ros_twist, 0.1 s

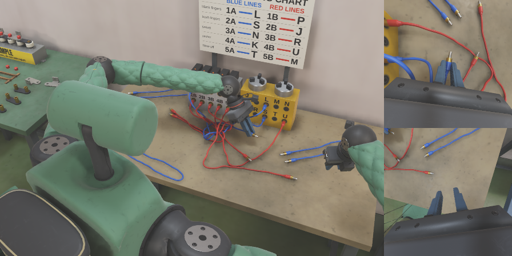R 678 -328 179, 32 28 -91, 64 -76 0, 27. L 781 40 60, 0 -54 -84, -100 0 0, 12. Base. Camera -256 -527 1076, 58 49 -65, 62 -78 -3

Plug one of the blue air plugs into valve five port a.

right_twist: {linear: {x: 0.000, y: 0.000, z: 0.000}, angular: {x: 0.00, y: 0.00, z: 0.00}}
right_gripper: {position: 0.027}
left_twist: {linear: {x: 0.003, y: 0.097, z: 0.077}, angular: {x: 0.03, y: 0.00, z: 1.15}}
left_gripper: {position: 0.000}
cmd_vel: {linear: {x: 0.000, y: -0.002}, angular: {z: -0.01}}
